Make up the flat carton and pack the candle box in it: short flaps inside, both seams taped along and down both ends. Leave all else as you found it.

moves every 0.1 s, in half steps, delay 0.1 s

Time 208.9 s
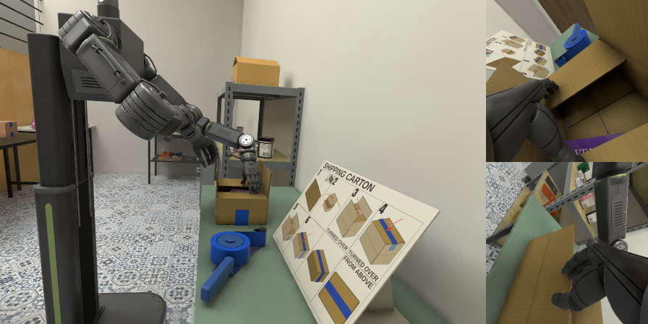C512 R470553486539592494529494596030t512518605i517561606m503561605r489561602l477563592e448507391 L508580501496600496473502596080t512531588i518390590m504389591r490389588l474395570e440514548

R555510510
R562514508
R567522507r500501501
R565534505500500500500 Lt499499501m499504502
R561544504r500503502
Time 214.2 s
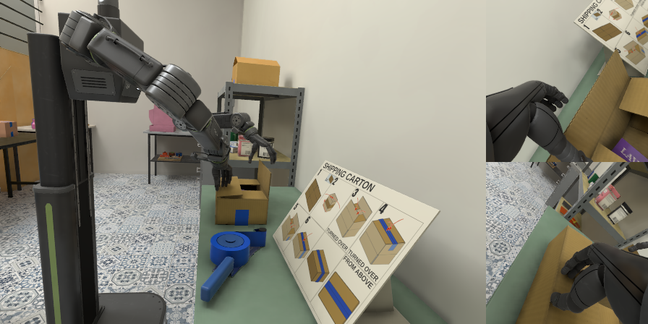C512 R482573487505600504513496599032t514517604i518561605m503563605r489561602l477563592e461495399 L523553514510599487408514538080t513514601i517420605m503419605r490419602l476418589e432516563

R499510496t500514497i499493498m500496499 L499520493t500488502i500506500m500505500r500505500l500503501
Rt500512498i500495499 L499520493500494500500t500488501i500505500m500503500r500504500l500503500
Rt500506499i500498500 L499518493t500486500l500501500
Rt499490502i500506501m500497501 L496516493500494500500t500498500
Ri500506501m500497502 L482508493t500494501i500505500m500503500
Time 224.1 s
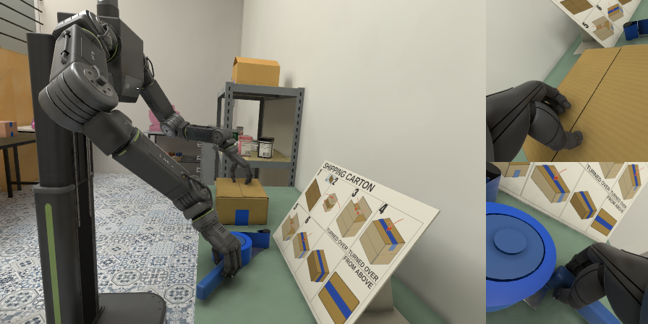C512 R496596392500600500593500464016t514524604i517553605m504552606r489551602l477550591e427501369 L501574511498600492406501533039t513483604i517431605m504431604r490429602l477427592e418525564

hold
hold
R497470503
R499442501
R500416503e496446467
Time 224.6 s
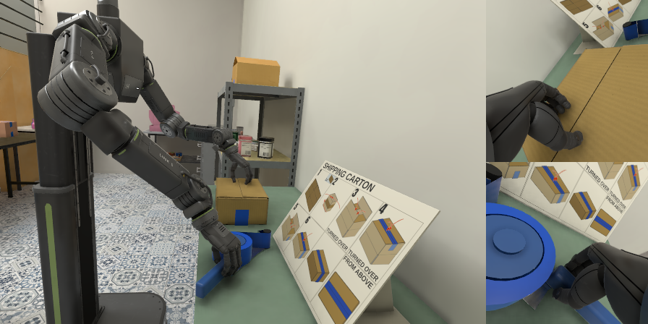C512 R496594392501600500593500464016t514523605i518553605m504552606r489551602l477550591e427501369 L501574511498600492406501533039t513483604i517431605m504431604r490429602l477427592e418525564

R499404501t500528488r501499500
R499386501
R499372501
R499362501
R500362503
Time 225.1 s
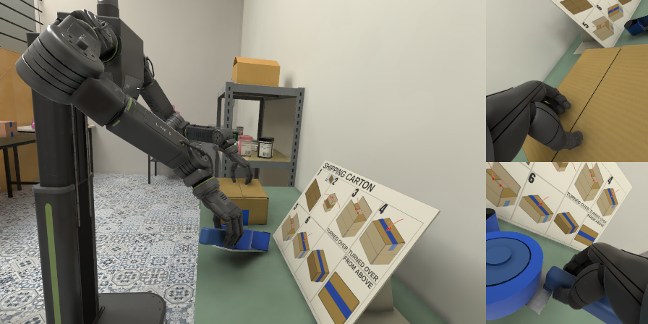C512 R496574392501600500593499464016t514523605i518553605m504552605r490551602l477550591e425489362 L501574511498600492406501533039t513483604i517431605m504431604r490429602l477427592e417525564

R499398504
R499440504501500501500
R499474504
hold
hold
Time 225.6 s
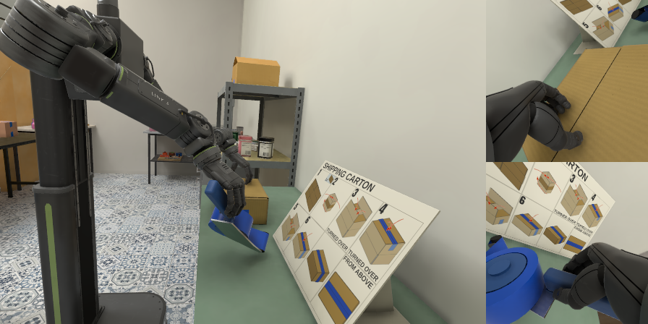C512 R496559392500600500593500464016t513523605i518553606m504552605r490551602l477549591e422480358 L501574511498600492406501533039t513483604i517431605m504431604r490429602l477427592e418525564

hold
Rm500489495r500489495l503491497
hold
Rr500491496l503492497
Rm501492496r501495498l504492496
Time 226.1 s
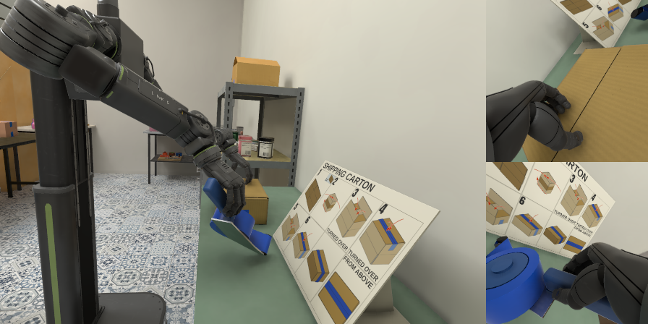C512 R496559392500600500593500464016t515523605i518552605m503550604r489547600l478544590e422480358 L501574511498600492406501533039t513483604i517431605m504431604r490429602l477427592e417525564

Rt499529488l504492496
Rt498529488r501496498
Rr501497499l504494496
Rl505495497
hold
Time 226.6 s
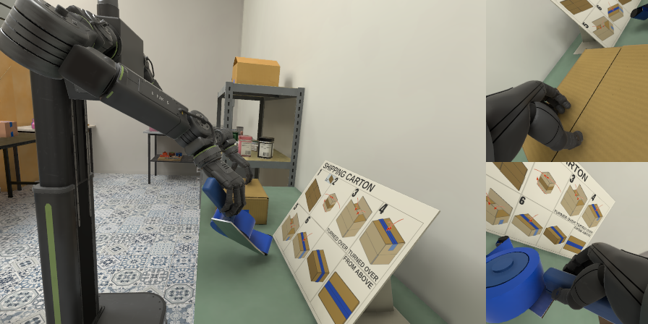C512 R496559392500600500593500464016t515522605i517552605m503550604r489547600l478541589e422480358 L501574511498600492406501533039t513483604i517431605m504431604r490429602l477427592e417525564

hold
R499450504501498499500
R500408508500492497500
R504390524493476493500
R504408541486458489500m501491496
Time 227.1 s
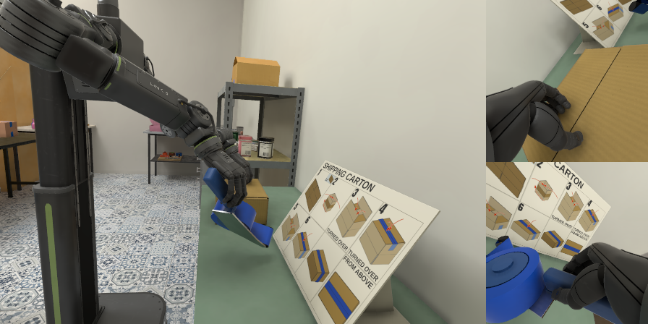C512 R496551392501600499594499466016t515522605i517552605m503550604r490547601l478541589e421477357 L501574511498600492406501533039t513483604i517431605m504431604r490429602l477427592e417525564

R507430555479442485500
R510448564476432482500l504494497
R510454566474426480500
R512458568473424479500
R510458566473424479500
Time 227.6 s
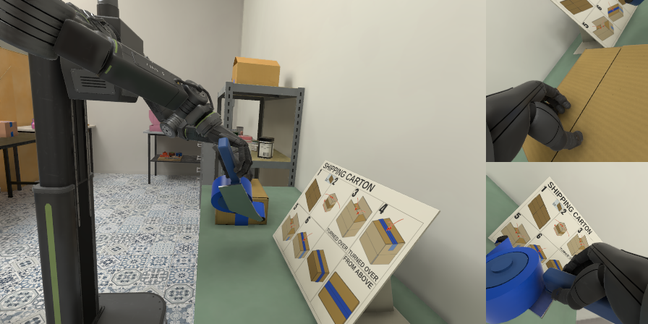C512 R498538403515598487599486508016t515522605i518552605m504550604r490547601l478541589e419473356 L501574511498600492406501533039t513483604i517431605m504431604r490429602l477427592e418525564

R510458566473424479500
R510458566473424479500
R510460566473424479500
R510460566473424479500
R510460566473424479500
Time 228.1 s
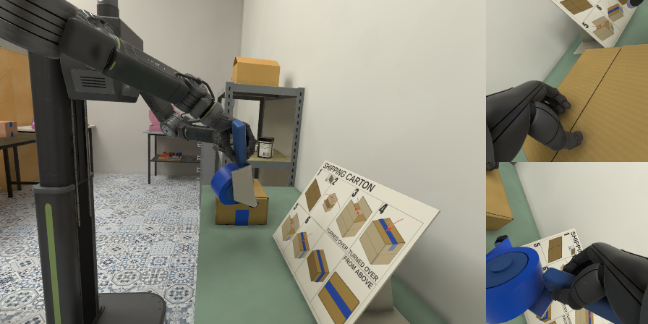C512 R501531415537591481578480559016t515522605i518551605m504550604r490547601l478540589e420473356 L501574511498600492406501533039t513483604i517431605m504431604r490429602l477427592e418525564

R512458565473424479500
R510460564473424479500
R510460564473424479500e531492511
R512458562473424479500
R513458561473424479500
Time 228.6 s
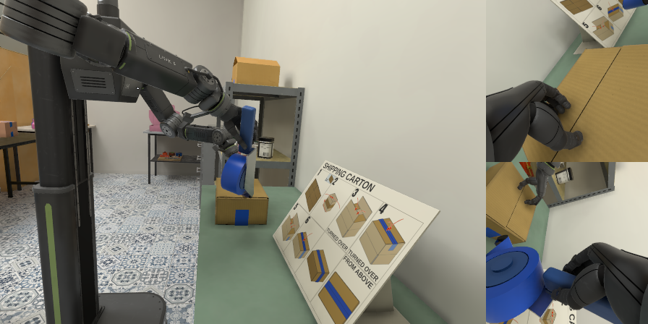C512 R505523428557581490535487593016t515522605i518551605m504549604r490547600l478540589e423473357 L501574511498600492406501533039t513483604i517431605m504431604r490429602l477427592e418525564

R512462562473424479500
R509488565476436482500
R505516564480448486500
R502524549489468492500
hold
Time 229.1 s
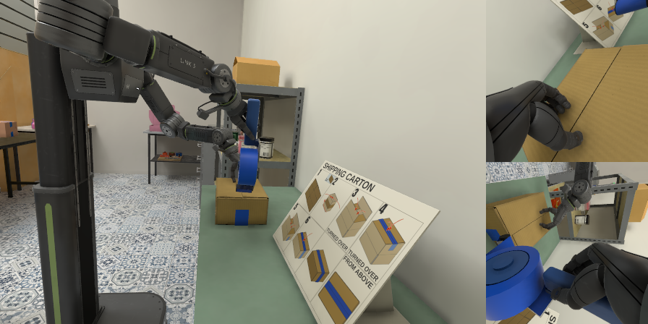C512 R507520440568573505490502600016t516522605i518552605m504549604r490547600l478540589e432472361 L501574511498600492406501533039t513483604i517431605m504431604r490429602l477427592e418525564

hold
R496500504497498500500
R497498503
hold
hold
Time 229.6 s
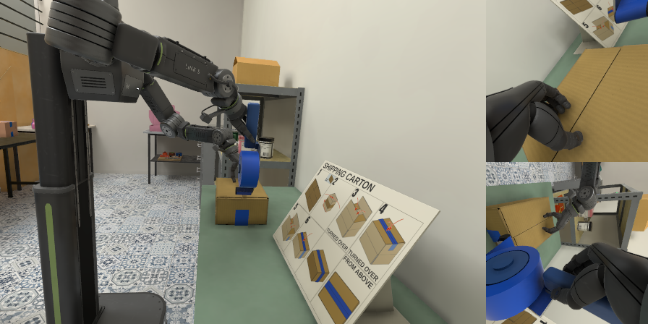C512 R507522442569572507486504599016t516522605i518552605m504549604r490547600l478540589e435474362 L501574511498600492406501533039t513483604i517431605m504431604r490429602l477427592e417525564

hold
Re496520501
Re492538503
Re487552504
Re486560509
Re485568513
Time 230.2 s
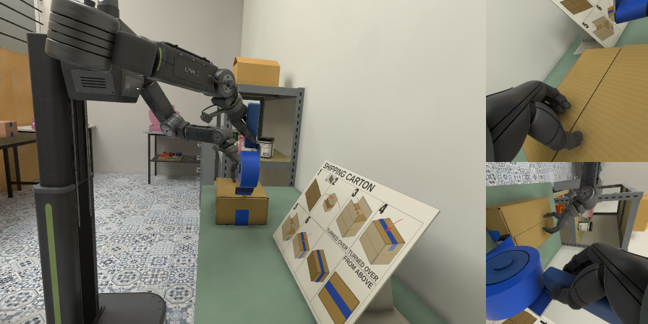C512 R507522442568573507485504599016t516522605i518552605m504549604r490547600l478540589e434478363 L501574511498600492406501533039t513483604i517431605m504431604r490429602l477427592e418525564

Re485570516
Re483574520
R499496501e482582527
Re480590537
Re480598548
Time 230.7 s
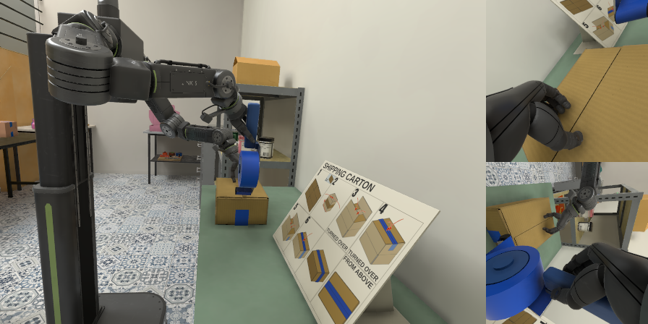C512 R507522443568573507485504599016t516522605i518552605m504549604r490546600l478540589e430492366 L501574511498600492406501533039t513483604i517431605m504431604r490429602l477427592e418525564

Re482594552
hold
hold
hold
hold
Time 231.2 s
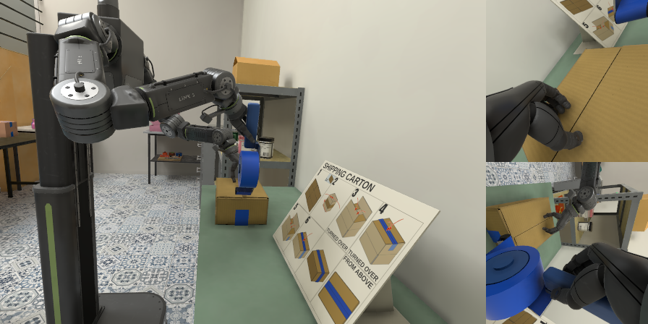C512 R507522442568573507485504599016t516522605i518552605m504549604r490546600l478540589e427507373 L501574511498600492406501533039t513483604i517431605m504431604r490429602l477427592e418525564

hold
R500536492510500501500
R500576480521498501500
R503610469530498501500e441540509
R503618466533500501500
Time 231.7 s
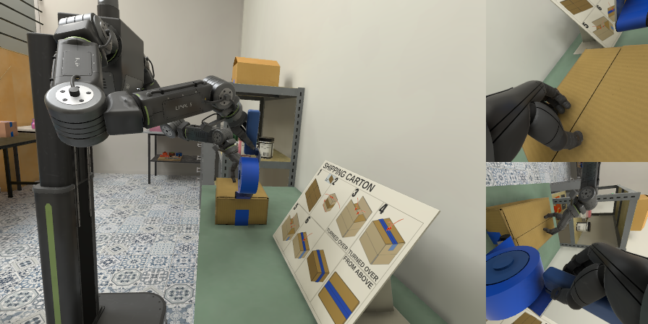C512 R508529441568572513485497599016t516522605i518552605m504549604r490546600l478540589e424509373 L501574511498600492406501533039t513483604i517431605m504431604r490429602l477427592e418525564

R501610479530500501500
R500592494524504501500
R499560504527514504500
R497532506533528510500
R496510504538538513500
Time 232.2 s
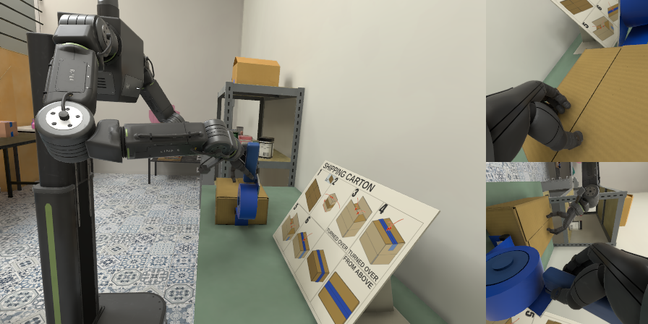C512 R508548438567569525488477597016t515521605i518551605m504549604r490546600l478540589e415518379 L501574511498600492406501533039t513483604i517431605m504431604r490429602l477427592e417525564

R497500503541542515500
R497496503543544517500
R499496504541542515500t501533488i499491496m500492496
R497496506531530511500t504534488i499493497
R496496507520518506500t506535488i500496498r500498499l504495497
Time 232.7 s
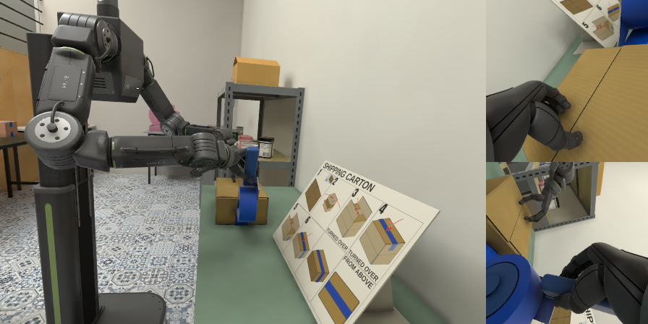C512 R508549437567570524518453587017t508516605i517545603m505547603r490546600l478540589e407523382 L501574511498600492406501533039t513483604i517431605m504431604r490429602l477427592e418525564

R497494508t508535489i500499500l503495497
Rt509535489
hold
hold
R497490520500490497500m500493496
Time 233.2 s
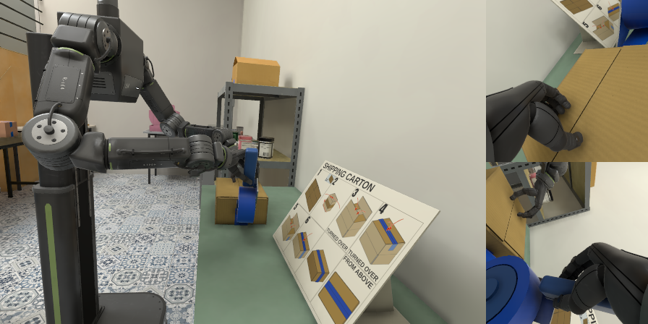C512 R508549437568570523523451584018t508515605i517544603m505546602r490546600l477539588e405524383 L501574511498600492406501533040t512484604i517431605m503432604r490429602l477427592e418525564

R499486527493480496500
R499480527493480496500m500492495
R499478521
R496470513m499491495
R496464510t507535489r500498499
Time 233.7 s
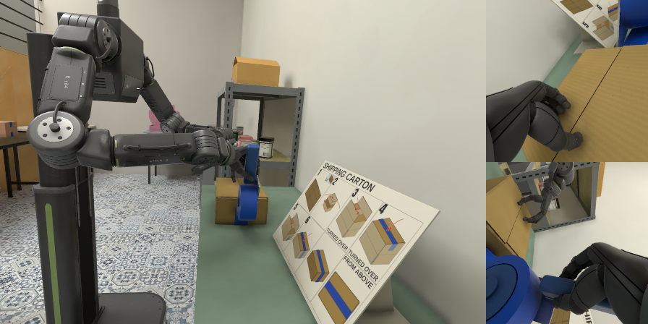C512 R509547440567570524514456589017t509515605i517544603m506546602r490546600l477539588e408523382 L501574511498600492406500533040t512484604i517431605m503432604r490429602l477427592e418525564

R497458508
R497456508
R497454508
R497454508
R497458511504500501500
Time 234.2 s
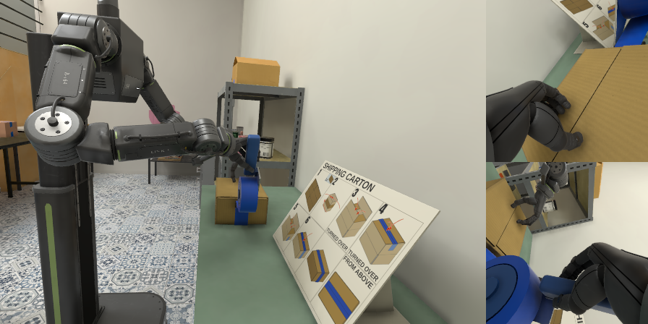C512 R508540440567570525513456589017t509515605i517544603m505546602r489546600l477539588e410521380 L501574511498600492406501533040t512484604i517431605m503432604r490429602l477427592e418525564

R494460517497498500500
R490456535476488496500
R485448555452480492500
R482436578436478490500
R485432584433484490500i500497499
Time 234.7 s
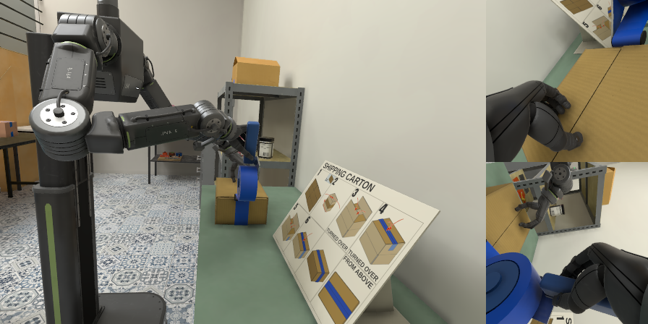C512 R507532445567572517506471596017t511517605i517546604m505547603r489546600l476538588e414517377 L501574511498600492406501533040t512484604i517431605m503432604r490429602l477427592e418525564

R490444564452492492500t503532489i500495498m499489494
Rt500529490i500492497m499487493
Rt498527490i499489496l505499499
R497492503t497526491
Rm504486492r500498499
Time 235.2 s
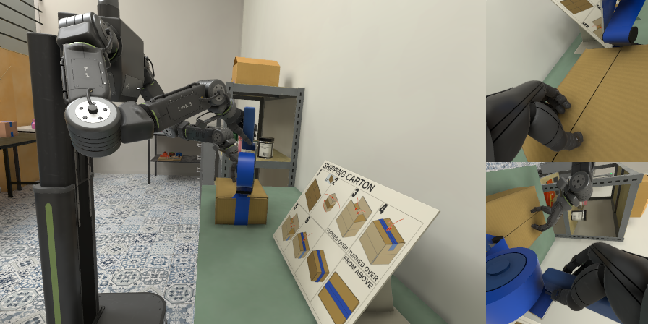C512 R506525454570572502500497600016t515521605i517550605m500548603r489546600l476538588e427515381 L501574511498600492406501533040t513484604i517431605m504432604r490429602l477427592e418525564

hold
R496494524487492499500
R493488561465480499500
R492486591450474499500
R491490598449480497500e606478572
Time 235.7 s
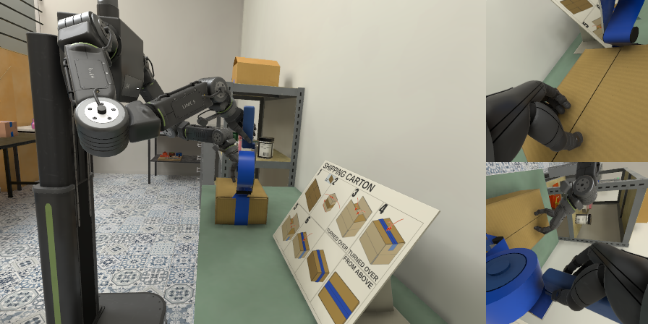C512 R505524458570571499495506600016t514521605i516550605m500548603r489546600l476538588e430515383 L501574511498600492406501533040t512484604i517431605m503432604r490429602l477427592e418525564

R492500579462488499500e584472552
R493510547477496497500e551474522
R494512528e528478508
R494510525497500500500e523480506
R495504534e526484514 L490504501
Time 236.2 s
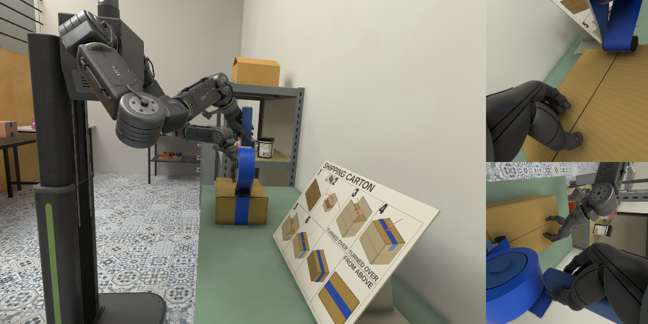C512 R505525470571569489488527596016t514521605i516550605m500548603r489546600l476538588e445511392 L501574511498600492406501533040t513484604i517431605m504432604r490429602l477427592e418525564

R495500542e524492524 L479484502499500499500
R495500545 L452474500497500494500
R492498545 L417474496494500489500e431508541
R490498544e524492530 L383488491494500483500t500503500i500499500
R490498547e527488530 L361506489491500480500
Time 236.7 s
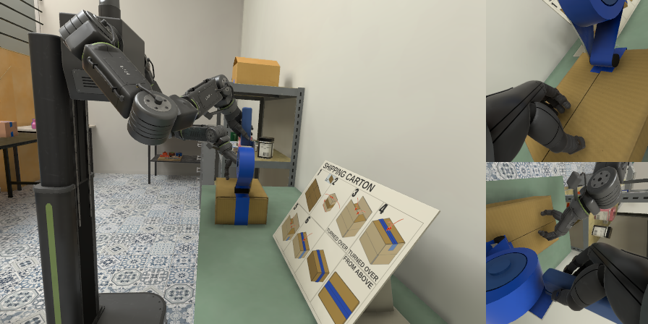C512 R504526479571570489488526596016t514521605i516550605m500548603r489546600l476538588e449509396 L493571511501600491406504533047t512490605i517430605m504430605r490429602l477427592e412526567

R492498554e530488538 L378522489493502482500
R492498565e534486548 L419534493
R490500575e537484556 L462536496
R492498579
R492498582e531488568 Lm500500501
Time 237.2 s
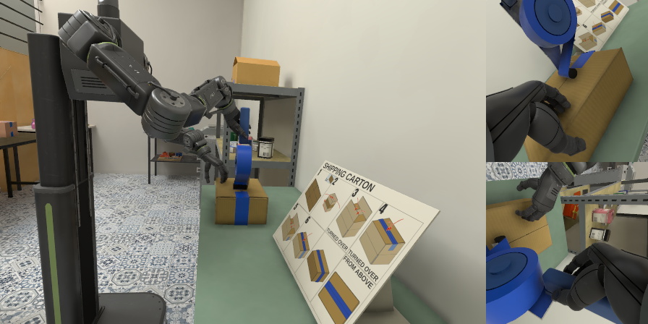C512 R503526491571570489488527596016t514521605i516550605m500548603r489546600l476538588e455507404 L476575509511599487407515533050t512492605i517430605m503430604r490429602l477427592e393529572

R489500582e531482568 Lm500500502
R491500583e529482571
R491500583
R492500582 L497512500
R492500582e517482573 Lm500501503
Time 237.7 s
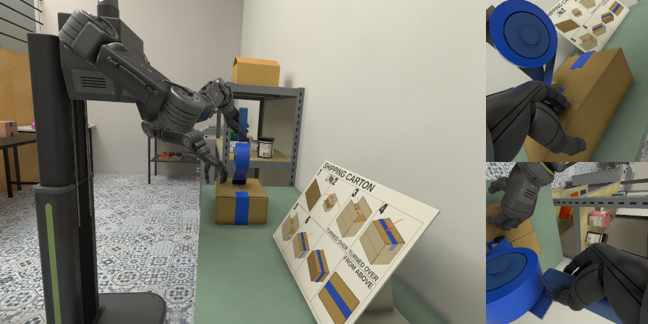C512 R501526507571570489488527596016t514521605i516550605m500548603r489546600l476538588e461504418 L476575509512598487407516533050t512492605i517430605m503429604r490429602l477427592e392529572

R490500581e524464569
R489500582e527452566
R490500581e519460572
R492500582
R495500557508498500500
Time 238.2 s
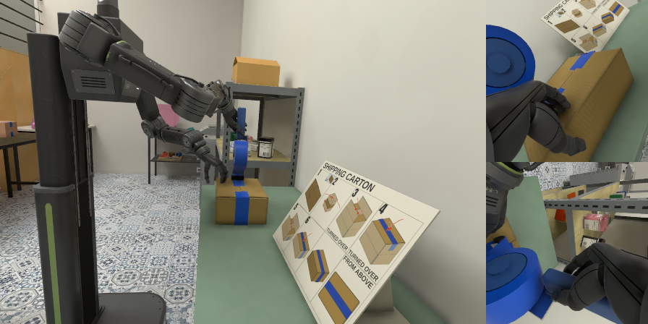C512 R499526524571570489488527596016t514520605i516550605m500548603r489546600l476538588e465498433 L476575509513598487407516533050t512492605i517430605m503429605r490429602l477427592e392529572

R499498513524500501500 Lm500500503
R504502467538500504500
R505510438550500504500e468562393
R507518431550500504500e457566390
R503526441542500503500 Lm499500502
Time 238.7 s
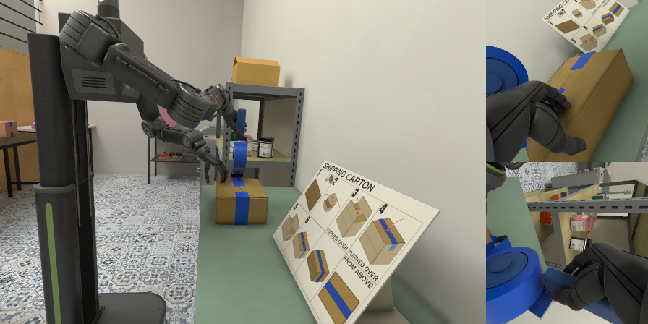C512 R500527524569572504488507599016t515521605i516550605m501548603r489546600l476538588e463502430 L476575509513598487407517534050t512492605i517430605m504430605r490429602l477427592e392529572

R501528456530500501500
R500528472518500501500
R500522483
hold
Lm500500502
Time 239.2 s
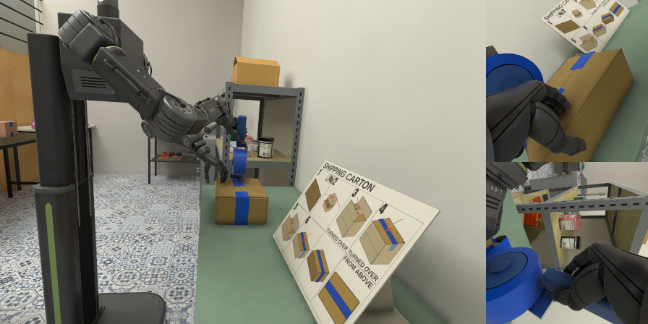C512 R500532517568571516488489599016t515520605i516550605m501548603r489546600l476538588e456511416 L476575509513598487407517534050t512492605i517430605m503429605r490429602l477427592e392529572

hold
hold
hold
Lm500499502
R500498497
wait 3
R499452493 L497502500t501503500i500496500m500495502r500496500l501499500
R499412484 L497490500t501509500i500490500m500488502r500491500l500495499
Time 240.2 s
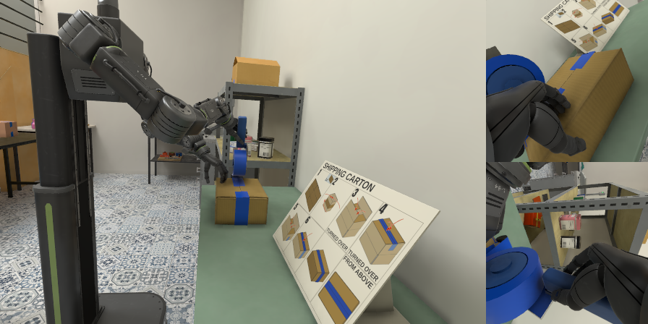C512 R500533517568571516488489599016t515521605i516550605m501548603r489546600l476538588e456511415 L476575509513598487407517533050t512492605i517430605m503429605r490429602l477427592e392529572

R503398455497500500500 L497482500t500514500i500485500m500480501r500488500l500490497
R504420419494500500500 L499478499t500517498i500483498m500473497r500483499l500488495
R505448381490500499500 L497478497t500518494i500484494m500483494r500483496l500484491
R508470356490500499500 L497478494501504501500t501517492i500487493m500488492r500481492l499483488
R509484343489500497500 L500466486506524500500t500517490i500484490m500488489r500484491l498484487
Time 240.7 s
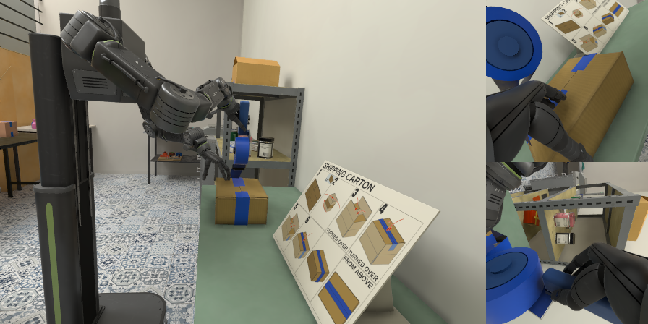C512 R501518504569571514488492599016t515520605i516550605m501548603r489546600l476538588e459503407 L476572510510599487407514534080t513514602i517408603m503403603r490408600l477411585e393528573

R512490340487500499500 L503454477508550500500t499515489i500484489m500491492r500485490l497486487
R513494339487500499500 L505462466513574499500i500486490m500490492r500490492
R513494339487500499500 L507480462516590499500i501490491r500493495
R512494337489500500500 L507496459516598499500i501494494
R512492337489500500500 L507502459517602497500i501495494r500499499l500499499
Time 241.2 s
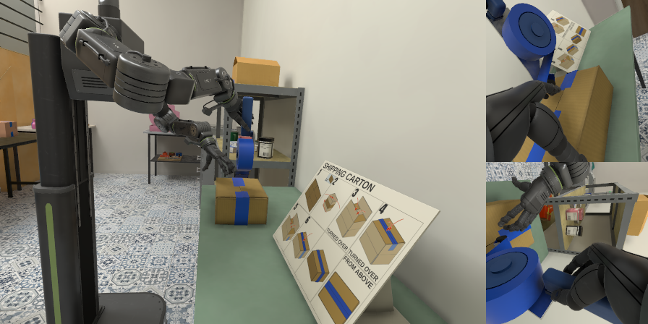C512 R504516472570571509487500599016t515521605i516550605m501548603r489546600l476538588e449493381 L477566504506599492428510568080t512531590i517392594m503390592r490389588l474395570e405522579

R511492339489500500500 L505504458517604497500t500500499i500496495
R511492339487500499500 L507504456517604497500
R511492339487500499500 L507504456517604500500i500501499
R512492346487502499500 L507504456517604500500t501500500
R508492387 L505504455517604500500
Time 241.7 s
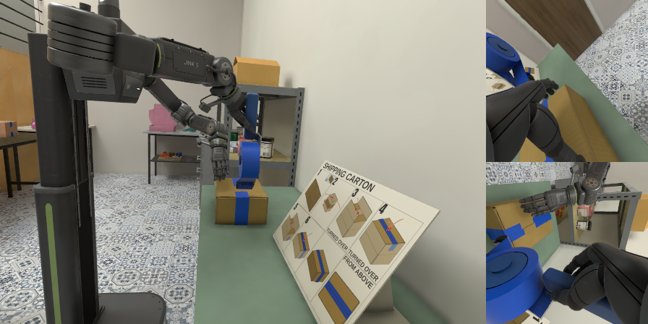C512 R507515440570571504487507599016t515521605i516550605m501548603r489546600l476538588e433479362 L478568496505600501490500600080t512531589i518389589m503389591r490389588l474394569e426513575

L504504456516598499500
R498494479497500500500 L503502469510572499500
R497496497
hold
hold
